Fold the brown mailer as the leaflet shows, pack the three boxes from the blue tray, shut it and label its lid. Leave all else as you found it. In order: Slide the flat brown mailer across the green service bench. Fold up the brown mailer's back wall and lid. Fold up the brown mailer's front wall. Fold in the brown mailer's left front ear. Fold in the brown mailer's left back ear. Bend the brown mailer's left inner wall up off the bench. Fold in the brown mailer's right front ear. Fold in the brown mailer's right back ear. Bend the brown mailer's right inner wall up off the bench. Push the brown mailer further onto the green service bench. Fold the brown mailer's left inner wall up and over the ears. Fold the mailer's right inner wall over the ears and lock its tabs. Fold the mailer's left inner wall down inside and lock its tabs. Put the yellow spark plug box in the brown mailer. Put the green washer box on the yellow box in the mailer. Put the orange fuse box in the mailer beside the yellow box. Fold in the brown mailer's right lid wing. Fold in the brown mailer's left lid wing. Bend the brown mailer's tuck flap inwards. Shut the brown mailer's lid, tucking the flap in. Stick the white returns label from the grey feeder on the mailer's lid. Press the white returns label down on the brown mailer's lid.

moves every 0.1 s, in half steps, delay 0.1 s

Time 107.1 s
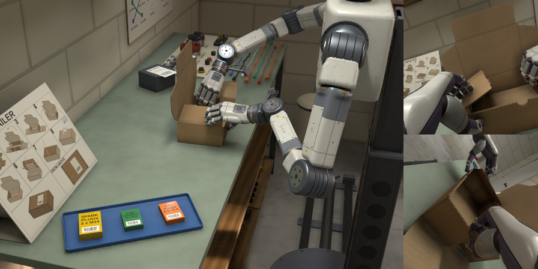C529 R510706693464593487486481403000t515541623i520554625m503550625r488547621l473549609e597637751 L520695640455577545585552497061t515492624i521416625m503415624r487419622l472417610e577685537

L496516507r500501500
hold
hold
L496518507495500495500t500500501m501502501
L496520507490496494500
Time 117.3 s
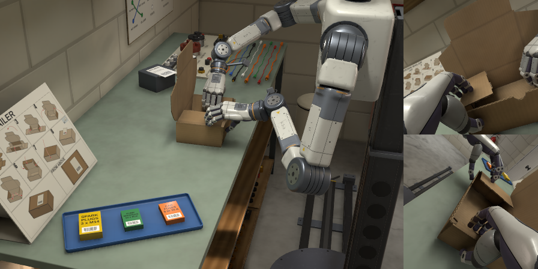C529 R520708691499600497478497402044t515519624i521578625m504578625r487576622l472577609e589629750 L520697640451581532585552496062t515491625i521417625m505411624r487415622l472417610e577687543

R498498509506500498500t501505500i500496500m500496500r500496500l500497500
R498498509506500498500i500495500m500496500r500499500l500497500
R498496509506500498500t500504500m500496500r500499500l500496500
R501496510t500504499i500495499m500496499r500499500l500496500
R501496510t500504499i500495499m500495499l500496500e501488504
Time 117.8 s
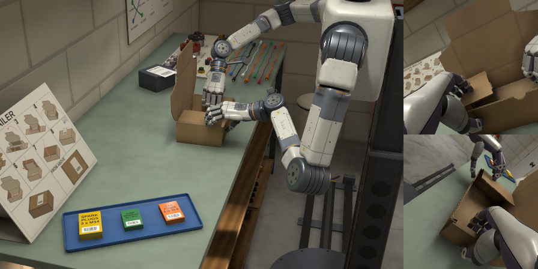C529 R521707693500600501478501402035t516525624i521574625m504575625r487573622l472572609e589627751 L520697640452581532585552496062t515491625i521417625m505411624r487415622l472417610e577687543

R500496508i500495499
R497496505r500499500
Rt500501500i500496500m500497500l500499500
Rt500501500r500499500
Rt500502500m500497500r500499500l500499500 L498502501500500500500
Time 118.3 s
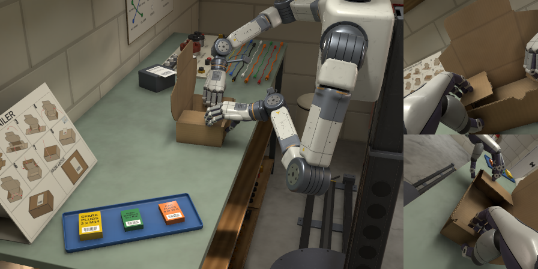C529 R521706693500600501478501402029t516527623i521571625m504572625r488572622l472569609e589625751 L520697640452581532585552496062t515491625i521417625m505411624r487415622l472417610e577687543

Ri500496499m500496499l500498500
R498502501t500502500i500496499r500499500
Rt500502500 L498504501t500497499i500503500m500507500r500501500l500502500
Rt500503500i500496500m500497500r500499500l500499500
Rt500505499i500495500m500497500r500499500
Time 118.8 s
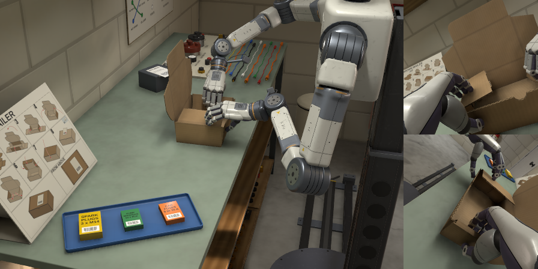C529 R521706693500600501478501402026t516529623i521569625m504570625r488571622l472567609e589625751 L520697641451581532585553496060t515491624i521418625m504413625r487416622l472419610e577687543

R501500502t500507498i500495499m500496499r500499500l500498500 L496514501498500494500r500501500
R501498502t500509498i500494499m500495499r500498500 L496522499499500490500
R500496500t501509498i500494499l500498500 L496524499
Rt502509498i500494499 Lt500500501i500499500
Rt502511497i500494498m501496499r500498500l500498500 Lt500502500i500498500m499506500r500501500
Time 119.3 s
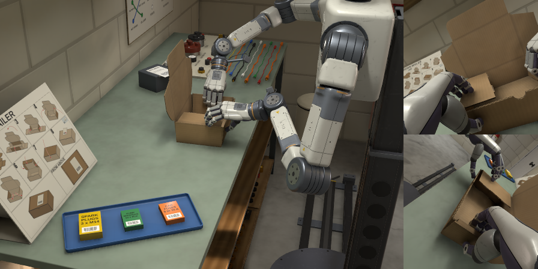C529 R521705694500600501478501402018t515532623i521565625m504565625r488569622l472565609e589625752 L520697641452582532586552496058t515490624i521419625m505413625r488415621l472419610e577687543

Rt502513496i500494498m501496499 Lt500503500
Rt503514496i500494498r500498499l501498500 Li500498500
Rt503514496i499494499m500497500r500498499 Lt500502500r500501501
Rt503514496i499494499m500497500 Lt500499500i500498500m499503501l500494500
Rt502515495i499493499m500496499l500498500
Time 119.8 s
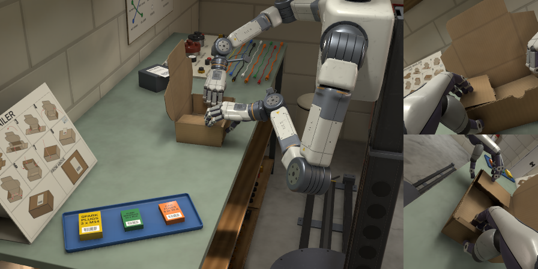C529 R521705694500600501478501402010t516536623i521561624m504562624r488566621l473562609e589625752 L520698641452582531585552496063t515492624i521417625m505413625r488413621l472418610e577687543

Rt502516494i500493498m500496499r500499500 Lm499504501r500503501
Rt503518493i500492497m500495498l500497500 Lm499506500
Rt503519493i500492498 Lr500504501
R496502499t503520492i500492498m500496499r500499500 L496502501500500500500m499507500r500505501
Rt503520492i500492498l500499500 L498502501m499508500
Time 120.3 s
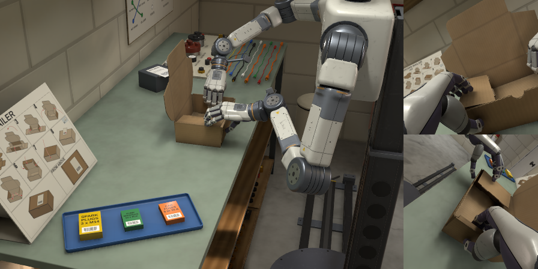C529 R521706694500600501478501402005t516538622i521558624m504559624r488565621l473559609e589625752 L519697640451581531585553496062t515491624i521416625m504413625r487413622l472413609e578687543

R498500499t503521491i499490496m500495499r500499500l500498500 Lm499508500r501505500
Rt503522490i499488495m500494498r500499500
Rt503523490m500493498r500498500 Lm499507500
R499500496t504524489i500487496 L500510500500502494500t501499500
R496504493t504526488i500487495r500498500 L502520499501502489500m500508499
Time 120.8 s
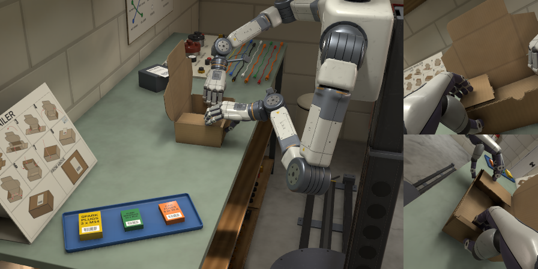C529 R521706694500600501479501402004t516539623i521558624m504558625r488562621l472558609e589625752 L519697640451581531585553496061t515492624i521416625m503414626r488416622l472413609e577687543

R496506491t504527487i499485495m500492497r500498500l501498499 L502524499501502489500t501498500
R496510493 Lt500499500r500503500
R498510492t504529485r500498500 Lm500510499
Ri499487494m501494497r500498500l500501500 Lr500506500
Rt504529486 Lm500511499
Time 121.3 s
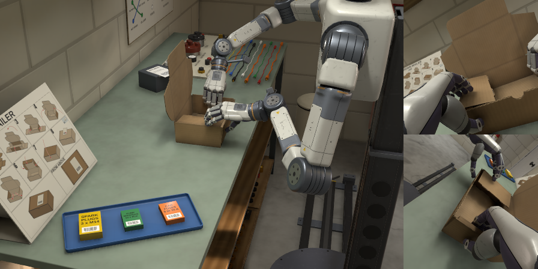C529 R521706694500600501478501402003t516538623i520556625m504557624r488560621l473557609e589625751 L520697640452582532585552496061t515490624i521416625m504413626r488413621l472413609e578687543

Lm500512498
Rm500494498r500498500 Lr500507501
Rt503522490i500491496m500496498 Lm500513498
Rt501508498i500497499m500498500r500500499 Lr499508501
Rt500499500i500501500m500501500r500502500l500501500 Lm500512499
Rt500497500i500503500m500503500r500505500l500503500 Lm500512499
Rt500496499i500506500m500506500r500506501l500506500 Lm500512499r499508500
